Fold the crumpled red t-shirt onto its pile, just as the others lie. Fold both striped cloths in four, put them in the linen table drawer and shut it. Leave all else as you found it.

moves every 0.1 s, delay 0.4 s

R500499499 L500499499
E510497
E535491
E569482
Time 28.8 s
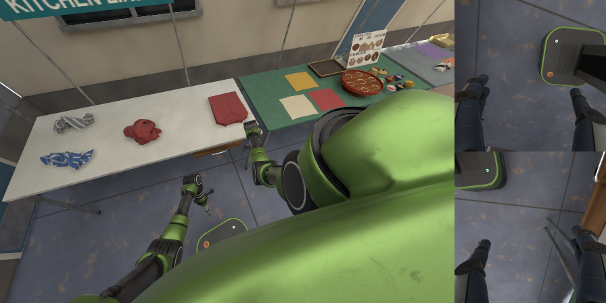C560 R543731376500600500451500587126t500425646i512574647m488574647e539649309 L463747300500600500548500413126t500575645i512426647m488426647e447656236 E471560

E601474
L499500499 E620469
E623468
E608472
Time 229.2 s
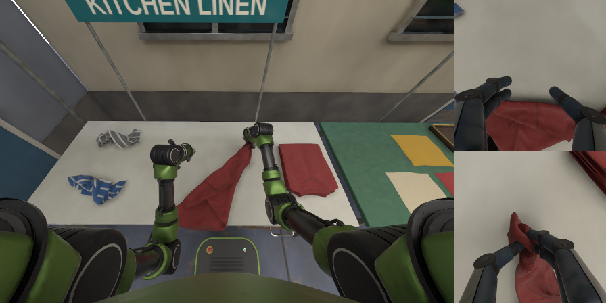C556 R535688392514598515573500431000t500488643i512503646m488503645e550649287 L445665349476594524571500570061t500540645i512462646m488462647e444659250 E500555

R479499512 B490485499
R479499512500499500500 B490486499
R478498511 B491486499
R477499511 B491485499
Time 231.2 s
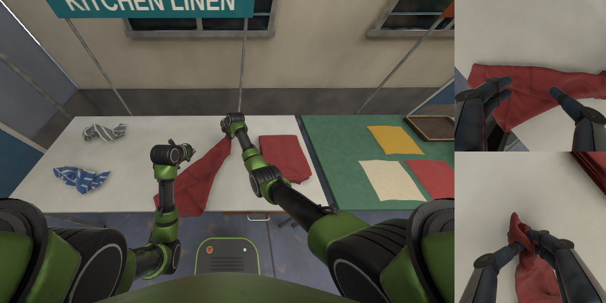C556 R504689410514598515574500433000t500488643i512503646m488503645e534632307 L445665348476594524571500570061t500540645i512462646m488462647e444659250 E500555

R494499503 B497496500
R495498502 B498497500
R496499501
B499499500
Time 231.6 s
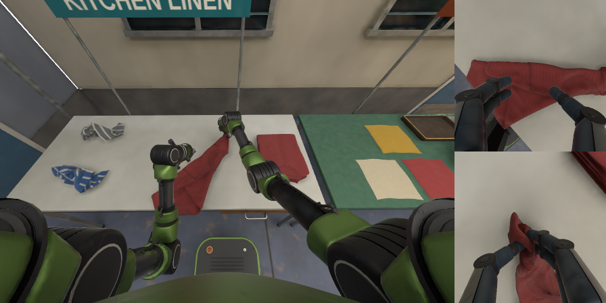C556 R500689412514598515574500433000t500488643i512503646m488503645e532628309 L445665348476594524571500570061t500540645i512462646m488462647e444659250 E500555

hold
hold
hold
hold
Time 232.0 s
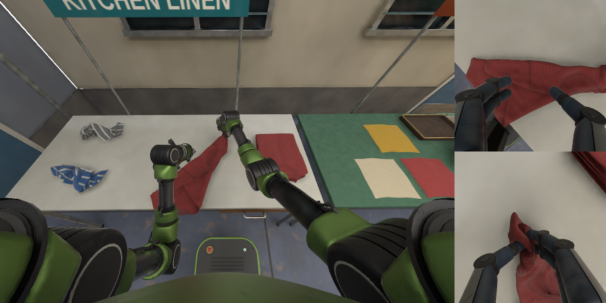C556 R498688413514598516574500433000t500488643i512503646m488503645e531626311 L445665348476594524571500570061t500540645i512462646m488462647e444659250 E500555

L501502499500499499500t500495500i500505500m500505500
L501505499499497499500
L501510499498494497500t500495500i500505500m500505500
L501514498497491496500t500495500i500504500m500504500
L501520498496488494500
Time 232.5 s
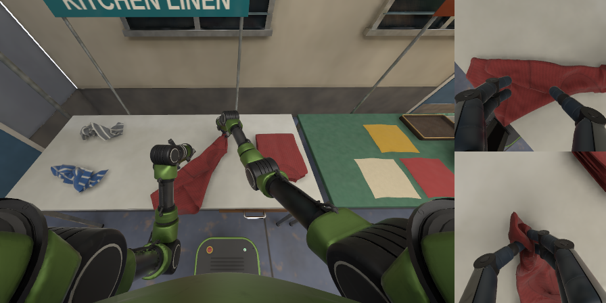C556 R498689413514598516574500433000t500488643i512503646m488503645e531626311 L445665348476594524571500570061t500540645i512462646m488462647e444659250 E500555

L500523498496486493500t500489498i500509498m500509498
L500526498495485492500t500497500i500503500m500503500
L500526499496485492500t500502501i500499501m500499501
L501527498495485492500m500497501
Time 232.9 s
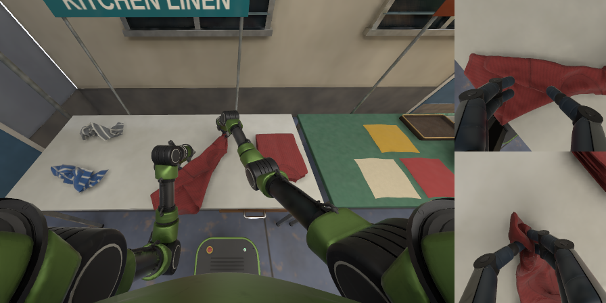C556 R498689413514598516574500433000t500488643i512503646m488503645e531626311 L445668348477595521567500574049t500534645i512468646m488467647e444659249 E500555

L501527498495485493500
L500525498496485493500i500499500
L500522498496487494500
L500517499497490495500
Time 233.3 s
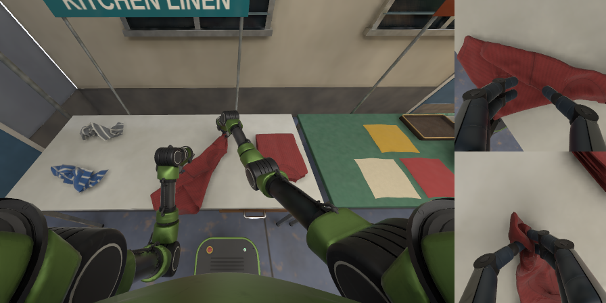C556 R498689413514598516574500433000t500488643i512503646m488503645e531626311 L445676348482598513555499583040t500529645i512472646m488471646e444659248 E500555

L501512499498493496500
L501507499
hold
L501500498500499500500
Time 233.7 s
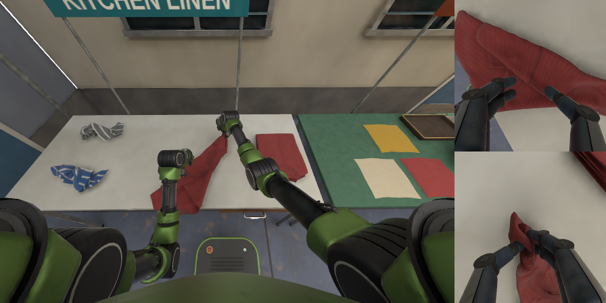C556 R498689413514598516574500433000t500488643i512503646m488503645e531626311 L445684347489599506541499591045t500532646i512470647m488470647e444659247 E500555

hold
L501499499
hold
hold
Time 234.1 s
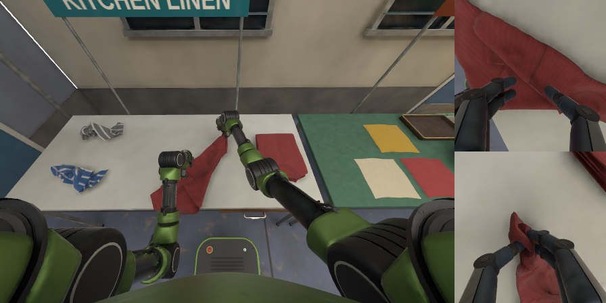C556 R498689413514598516574500433000t500488643i512503646m488503645e531626311 L445687347492600503535500594045t500532646i512470647m488470647e444659247 E500555

hold
hold
L501500499
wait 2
L501503500
L501507501500499499500
L502515503500498499500
L503522505499496498500
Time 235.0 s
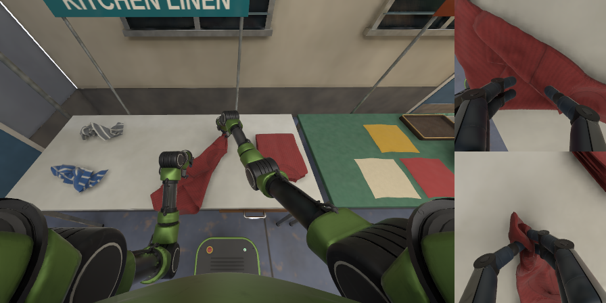C556 R498689413514598516574500433000t500488643i512503646m488503645e531626311 L445687347492600503535500594045t500532646i512470647m488470647e444660247 E500555

L503529506499495498500
L504534508499495497500
L503534507500495497500
L503532506500496498500
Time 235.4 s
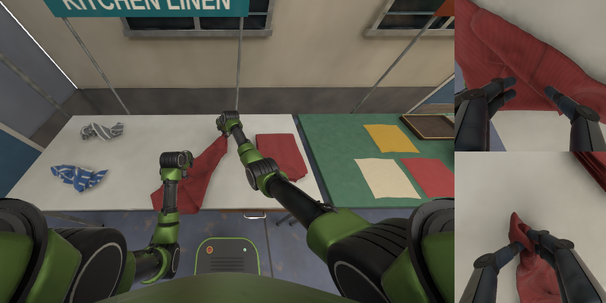C556 R498689413514598516574500433000t500488643i512503646m488503645e531626311 L446689348492600503534500594045t500532646i512470647m488470647e444660247 E500555

L502526504
L502521502500498499500
L501516501
L501513500
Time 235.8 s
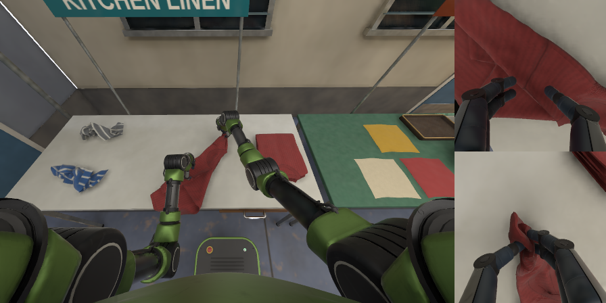C556 R498689413514598516574500433000t500488643i512503646m488503645e531626311 L447699350495600501529501596045t500532646i512470647m488470647e444659247 E500555

L501509499
L501506499
hold
hold
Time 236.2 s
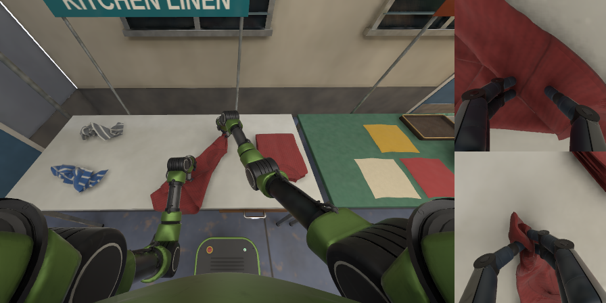C556 R498689413514598516574500433000t500488643i512503646m488503645e531626311 L447707351496600501526500596045t500532646i512470647m488470647e444659248 E500555

hold
Lt500495500i500505500m500505500
hold
Lt500495500i500505500m500505500
